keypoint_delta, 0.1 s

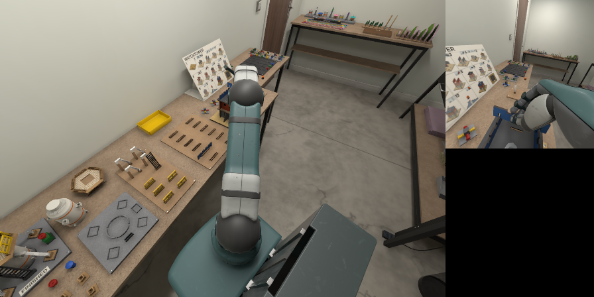R 73 539 930, -39 84 39, 63 -6 77, 0, tips 15 39 124, 24 52 125, 6 53 125. Base. Head -45 50. Camera 732, 0 77 64, 100 0 0

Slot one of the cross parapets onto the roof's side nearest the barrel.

R500500500501500499501500500t502513496i498492497m500494497
